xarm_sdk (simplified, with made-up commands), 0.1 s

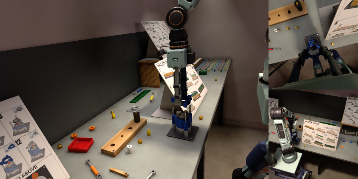R 350 85 154, -1 0 -100, -1 -100 0, 58. Base. Camera 167 706 411, 50 -80 -31, -86 -49 -12
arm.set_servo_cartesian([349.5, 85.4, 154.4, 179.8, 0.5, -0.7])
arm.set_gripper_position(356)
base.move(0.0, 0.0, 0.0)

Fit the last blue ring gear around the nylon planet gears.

arm.set_servo_cartesian([349.8, 86.6, 142.7, 180.2, 0.4, -1.1])
arm.set_gripper_position(296)
base.move(-0.1, 0.2, 0.0)
